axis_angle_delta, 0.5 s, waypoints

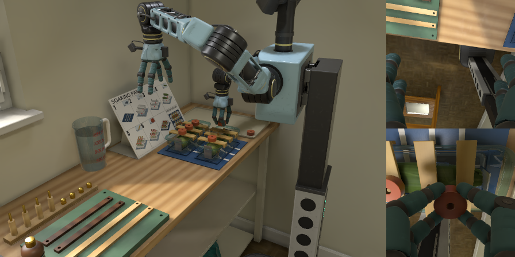R 342 -159 141, 0 -1 -100, -10 -100 1, 11, tips 19 -13 129, 19 14 130, -19 15 130, -19 -16 130. L 385 340 465, 0 0 -100, 0 -100 0, 112, tips 19 66 131, 19 -66 131, -19 -66 131, -19 66 131. Base. Camera -217 1338 824, 39 -83 -41, -91 -42 -2

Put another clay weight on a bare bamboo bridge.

right position: 0.4 3.6 -1.3; rotation: 0.90 -0.43 0.07 0.4; gripper: 0.0; thumb: 0.0 1.4 -0.7; index: 0.0 -2.5 -1.3; middle: 0.0 -2.4 -1.2; ring: 0.0 2.5 -1.3
left position: 0.0 0.0 0.0; rotation: -0.99 0.15 0.02 0.1
base: 0.0 0.0 0.0
